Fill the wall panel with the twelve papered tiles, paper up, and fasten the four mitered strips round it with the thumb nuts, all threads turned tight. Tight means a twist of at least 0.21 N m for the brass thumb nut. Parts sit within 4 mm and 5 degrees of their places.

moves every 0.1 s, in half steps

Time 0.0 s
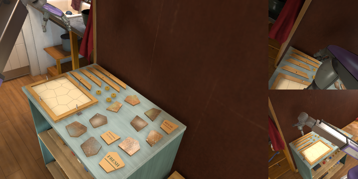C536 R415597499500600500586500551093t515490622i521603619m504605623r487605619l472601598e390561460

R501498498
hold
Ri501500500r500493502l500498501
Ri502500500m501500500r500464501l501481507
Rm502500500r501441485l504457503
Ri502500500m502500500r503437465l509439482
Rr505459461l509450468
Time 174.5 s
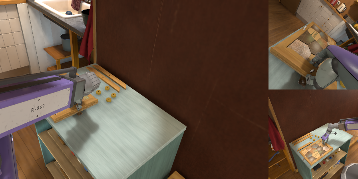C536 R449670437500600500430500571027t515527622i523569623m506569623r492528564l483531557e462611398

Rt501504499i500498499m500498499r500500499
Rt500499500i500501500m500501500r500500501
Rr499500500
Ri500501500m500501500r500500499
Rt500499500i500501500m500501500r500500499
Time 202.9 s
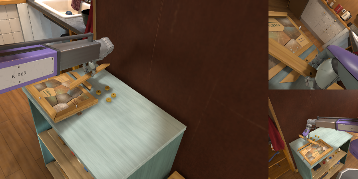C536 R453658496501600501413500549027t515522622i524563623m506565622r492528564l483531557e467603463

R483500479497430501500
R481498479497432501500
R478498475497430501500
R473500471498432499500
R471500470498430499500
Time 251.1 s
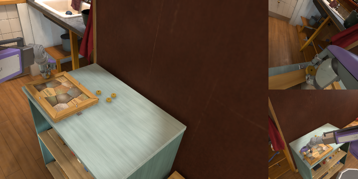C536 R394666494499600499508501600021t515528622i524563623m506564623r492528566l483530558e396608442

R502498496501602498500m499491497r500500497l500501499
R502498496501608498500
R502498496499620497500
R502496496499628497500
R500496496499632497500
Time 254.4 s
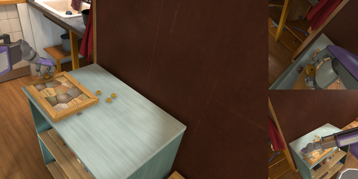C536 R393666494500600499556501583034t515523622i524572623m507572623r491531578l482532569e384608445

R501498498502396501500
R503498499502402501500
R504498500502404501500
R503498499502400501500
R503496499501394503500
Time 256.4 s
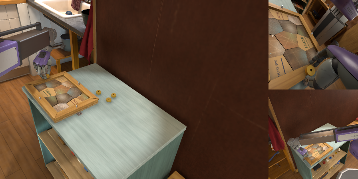C536 R393665494500600500482500402034t515523622i524572623m507572623r491531579l482532570e395610497

hold
Rt500501500
R501498498500502500500t500505500i500496500m500497500
Ri500495500m500496500
R501498498500502500500t500505500i500495500m500496500
R501498498500502500500t500500499i500495500m500496500
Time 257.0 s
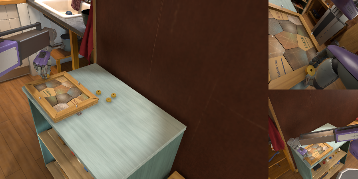C536 R393665494500600500481500402027t515526622i524567623m507569623r491531579l482532570e395610497

R501498498500510500500i500495500m500496501
R499498497500552500500i500495500m500496501
R499498497500596500500i500495499m500495500
R501498498502624501500i499500500m500494500
R500498500502632501500i500499500m500498499
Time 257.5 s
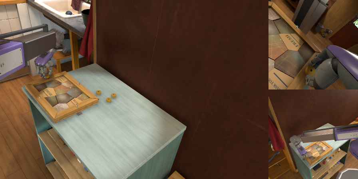C536 R393666493501600500433501425023t515525621i524563623m507564624r491531579l482532570e407610492

R500498500501632503500t501505499i499497499m499496498r500500498l500500499
R502498501501632503500t501510498i499494499m499494497r500499496l501499497
R502498501502634501500t501512497i499493499m499492497l501499496
R502498501502634501500r500499496l502499496
R503498499502632501500i499493498r500499496l502499496
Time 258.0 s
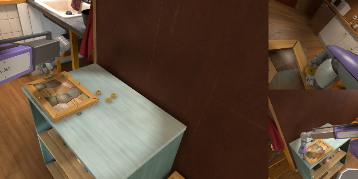C536 R393666494501600499404501527021t515527621i524562623m506563623r492531575l483531566e417609466

R503498499503632499500r500499496l501499496
R503498497503626499500r500499496l501499496
R503498497503620499500r500499496l501499496
R503498497503612499500m500492497r500499496l501500497
R502496496503604497500r500499496l500500498
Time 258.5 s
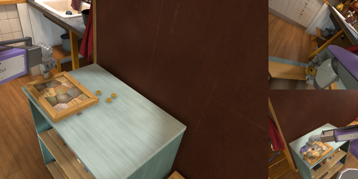C536 R393666494499600498476502597021t515528621i524563623m506564623r492529570l484530560e403608445

R502496496503600497500
R502498496502600496500r500499496l500501498
R502498496501604498500
R502496496501610498500
R502496496501620498500r500500497
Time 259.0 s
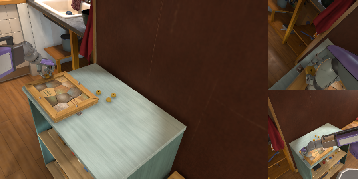C536 R394666494498600499559501581021t515528621i524563623m506564623r492528566l483531557e384608445

R502496496499630497500
R502496496499632497500
R499496497499632497500
R500496496499632497500
R499496497496632498500
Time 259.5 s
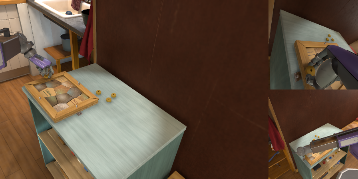C536 R394666494499600501599501483021t515527621i524563623m506564623r492528565l483531557e371609470

R499496497498632499500
R499496497497632501500
R497496497497630501500
R498496499497602501500
R498496499497556501500
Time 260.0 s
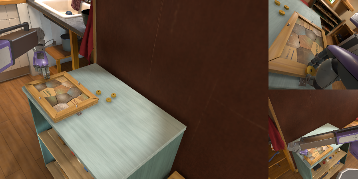C536 R394666494500600501533500406021t515527621i524563623m506564623r492528565l483531557e383610493

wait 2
R501496498500500500500
hold
Rt499510497r500501498
Rt499506498i499495499m500495498
hold
R498496499
R498494499
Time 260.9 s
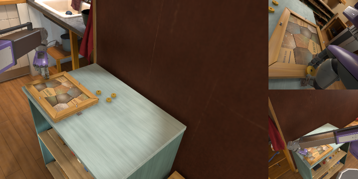C536 R394666493500600500525500403022t515527621i524563623m507564623r492529564l483531557e385610495

hold
Rt500509498i498493499m500493498
Rt500510498
Rt500511497i498492498m500492497
Rt500508498i499494499m499494498
Rt500503499i500498499m500498499r500500499
R498496499500498500500t500499500i500501500m500501500r500500501
Rr499500500
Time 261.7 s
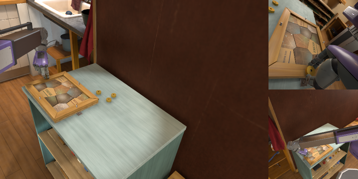C536 R394666494500600500525500403023t515526622i524563623m507565624r493529565l483531557e385610495

R500498500500488500500t500499500i500501500m500501500r500500499
R501498498502448501500t500499500i500501500r500500499
R501500498502402501500t500497499i500505500m500503499
R501498498500376500500t500496500i500509500m500504499
R501498498501368498500i500504500
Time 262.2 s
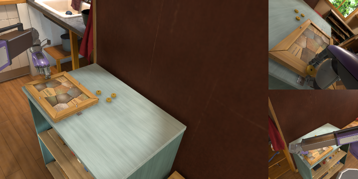C536 R394666494499600500571501430030t515523621i524569624m507568623r493528565l483531557e375609486

R501498498501366498500t500499501i500505500m500504500r499501505l500500506
R501498498501368498500i500501499r499501506l499500505
R501498498501366498500t500502500i500500499l499501509
R499498497502368501500r500501503l499500505
R499498497502366501500t500501500m499500500r500501503l500500504
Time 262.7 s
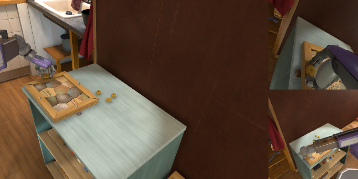C536 R393666494499600499594501535034t515523622i524571623m507572623r492530572l482531564e373609457

R501498498502370501500r500501503l500501502
R501498498503380499500r500501503l500501502
R501498498504390500500r499501503l500501502
R501498498504398502500r499501503l500501502
R503496499503404503500l500500504
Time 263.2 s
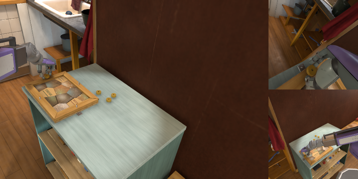C536 R393666494501600499522501598033t515523622i524571623m506572623r491531576l482532567e391608442

R504496500501406503500l500500502
R504496500502402501500
R503498499501392503500l501500501
R501498498501384503500
R500498500501376503500
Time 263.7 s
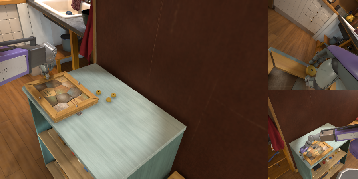C536 R393666494501600499439501579033t515523622i524571623m506572623r491532578l482532570e410608450

R500496500501370503500
R501496498498368504500
R503498499497368503500
R503498499497368501500
R503498499497368501500
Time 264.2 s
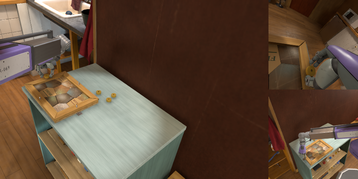C536 R393666494501600501402501480033t515523622i524571623m506572623r491532578l482532570e416609478

R501498498497370501500
R501498498498368499500
R501498498498368499500
R501496498498386499500
R500496500496432498500
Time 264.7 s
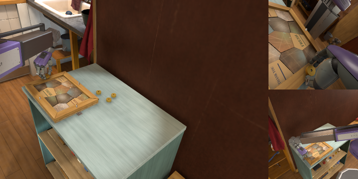C536 R393666494499600501471501404033t515523622i524571623m506572623r491532578l482532570e398610496

hold
R501498498498496499500
hold
Rt500501500i500501500m500498499
Rt500504500i500497500m500494499
Rt500505500m500494500
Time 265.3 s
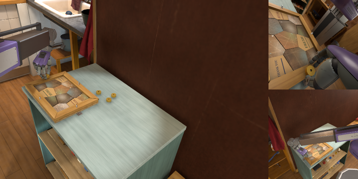C536 R393666494500600500482499402031t515524622i524571623m506570623r491532578l482532570e395610497

hold
R501498498502502501500t500499500i500497500m500496500
Ri500497500m500495500
R502498496500506500500m500495500
R501500498501542498500i500497500m500498500
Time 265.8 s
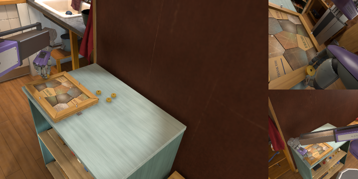C536 R393666493500600500480500402025t515524622i524566623m506563623r491532578l482532570e396610496

R501500498501590498500i500497500m500501500
R500498500500622500500i500497500
R500498500501630503500i500497500
R500498500501634503500t500503500i499500500m500497499
R501498498502632501500t501508498i499498499m500495498r500499498l500500499
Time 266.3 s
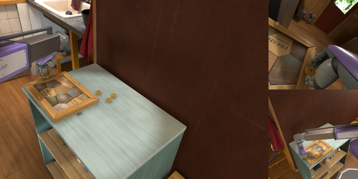C536 R393666494501600500410501457025t515524622i524563623m506564623r491532578l482532570e414610484

R501498498502632501500t501512497i499496499m500493497r501499496l501499497
R500498500502632501500t501512497i499495499m500492497l502499496
R502496501502634501500t501512497m500492497r500499496l502500496
R503496499502632501500r500499496l502500496
R503496497504630500500r500499496l501499496
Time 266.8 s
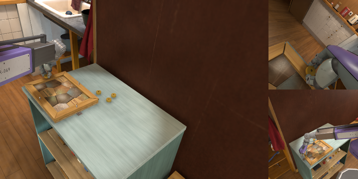C536 R393666494500600498422501562021t515527622i523563623m507564623r492530574l483531565e414609456

R503496497503622499500r500499496l501499496
R502496496503612499500t501510497i499495499m499491497r500499496l501499496
R501496498503602499500r500499496
R501496498503598497500
R501496498502598496500i499494498m500490496r500499496l500501499
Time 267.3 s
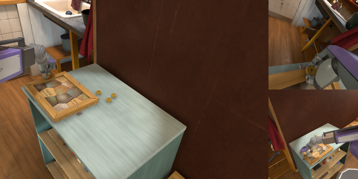C536 R393666494499600499504501600021t515528622i524564623m506565623r492529569l484530559e397608442

R502496496501602498500
R502496496501608498500r500500496l500501499
R502496496501618498500
R502496496502626496500
R502496496500632496500r500500497
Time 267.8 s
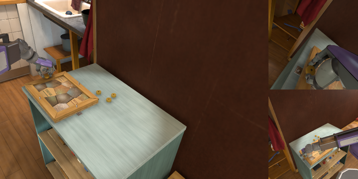C536 R394666494499600500584501554021t516528622i524564622m507564623r492529566l483531557e377609451

R502496496499632497500
R499496497498632499500
R499496497498632499500
R499496497498630499500
R499496497497632501500
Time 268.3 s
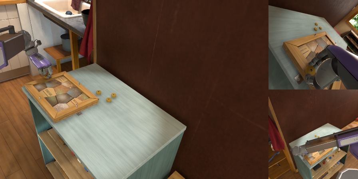C536 R394666494500600501585501447021t516528622i524563622m507564623r492528565l483531557e372610480

R499496497499630502500
R499496497497616501500t498510497i499495499m499491497
R499494497497570501500
R501494498497528501500
R499496497500504500500
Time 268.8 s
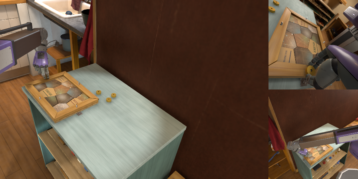C536 R394666494500600500525500403021t515527622i524563622m506564623r492528565l483531557e385610495

R499496497
Rt500510497m500492497l501500500
Rt500504499i500498500m500497499r500500499l501500500
R498496499502498501500t499500500i500501500m500501500r500500501l500500501
R500496500502496501500t500499500r500500501l500500501
R501496498500494500500i500501500m500501500r499500500
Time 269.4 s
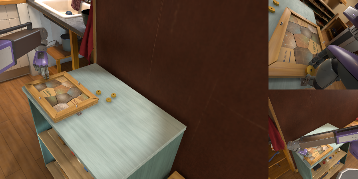C536 R394666494500600500526500404024t515526622i524565623m506566624r492528566l483531557e385610495

R501498498500462500500t500499500i500501500r500500499
R501500498502416501500t500498500i500502500m500502500
R501500498502380501500t500495500i500504500m500504500
R501498498501368498500t500496500i500503500
R501498498501366498500t500499500i500503500m500504499r500500503l500501504
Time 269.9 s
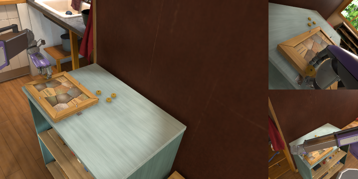C536 R394666494499600500587501451032t515522622i524568623m507569624r492528566l483531557e373610482

R501498498501368498500i500502500m500503499r499501506l499500505
R501498498501366498500t500502500i500502500l499501510
R500498500503366499500i500502500l499501506
R498498499503364499500r500501503l500501503
R499498497502368501500r500501503l500501502
